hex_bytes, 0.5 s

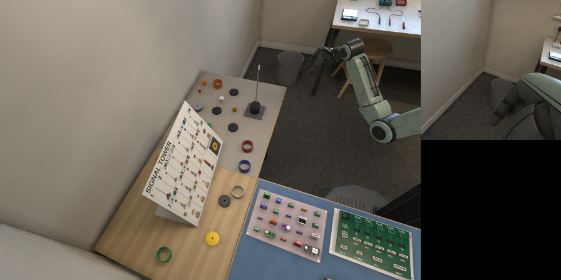R 430 813 975, -42 90 12, 28 0 96, 31, tips 19 22 148, 20 91 150, 8 52 90, -14 48 79. Base. Camera 960, -8 82 57, 100 9 0

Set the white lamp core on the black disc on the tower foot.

800800800800800800BB1800800800800800800800800800800800800E13812840
